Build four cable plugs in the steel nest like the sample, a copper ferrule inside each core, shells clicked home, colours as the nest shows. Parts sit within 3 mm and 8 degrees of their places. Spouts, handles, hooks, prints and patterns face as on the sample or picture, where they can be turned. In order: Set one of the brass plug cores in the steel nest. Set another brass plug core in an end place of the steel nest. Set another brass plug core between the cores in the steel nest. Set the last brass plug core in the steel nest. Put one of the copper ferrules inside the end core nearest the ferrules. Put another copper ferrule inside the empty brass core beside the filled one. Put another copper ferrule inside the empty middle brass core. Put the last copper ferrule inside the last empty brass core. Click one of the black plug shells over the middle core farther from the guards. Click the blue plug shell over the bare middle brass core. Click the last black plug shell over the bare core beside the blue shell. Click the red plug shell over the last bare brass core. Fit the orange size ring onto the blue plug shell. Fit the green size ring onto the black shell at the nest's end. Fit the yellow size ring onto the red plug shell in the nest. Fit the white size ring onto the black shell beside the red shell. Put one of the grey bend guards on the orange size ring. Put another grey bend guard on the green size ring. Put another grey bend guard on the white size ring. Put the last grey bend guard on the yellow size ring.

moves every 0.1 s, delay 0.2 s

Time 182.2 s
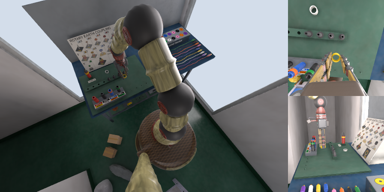C565 R457690387500600501579499561031e500549324

R463479464499487500500
R462484463500487500500
R462488462500486501500
R462490461499487501500
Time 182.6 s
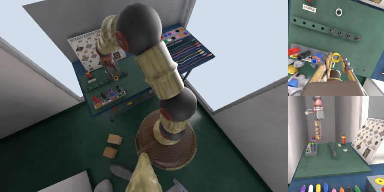C565 R443679373501600500567499574031e498543313

R461492461499488501500
R460494461499489501500
R461496461499491501500
R462497462499493501500
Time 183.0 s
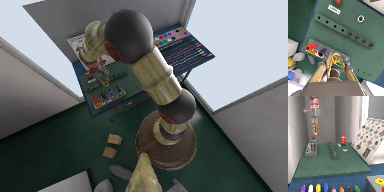C565 R426676357500600501552499585031e492542306

R465499465
R470501469
R478505477
R486508485
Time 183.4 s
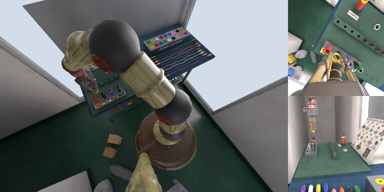C565 R410676342500600500545499589031e485544301

R494509493
R499508498
R502506500
R502504500
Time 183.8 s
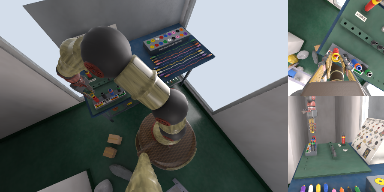C565 R404680337500600500545500589031e480547299

hold
hold
hold
hold
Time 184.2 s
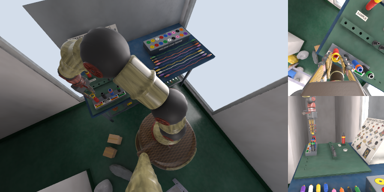C565 R404681337500600500545500589031e480547300

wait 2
R502503499
R502508499
R502509499
R501506499
R501502499
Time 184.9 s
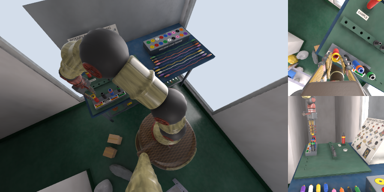C565 R405684337500600500545500589031e479548300

R502500499
R502499500
hold
hold
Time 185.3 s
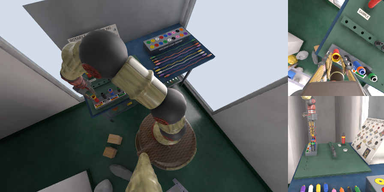C565 R405686337500600500545500589031e478549300

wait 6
R501499499
R501500499
R501500500
R501500500
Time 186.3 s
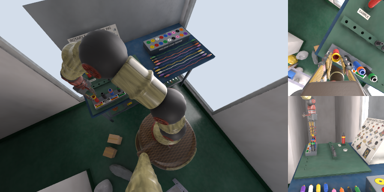C565 R404686337500600500545500589031e478549300

hold
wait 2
R502503499
R502507500
R502509500
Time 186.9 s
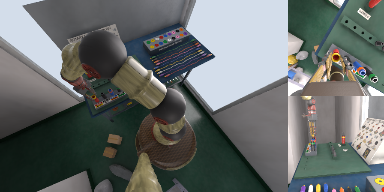C565 R404686337500600500545500589031e477549301

R501510500
R502509499
R503508499
R503507499
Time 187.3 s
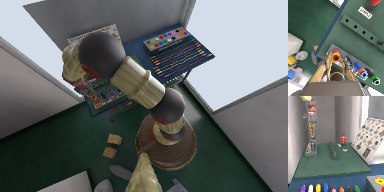C565 R404690337500600500545500589031e476551302

R504510498
R504512498
R504513498
R504514498
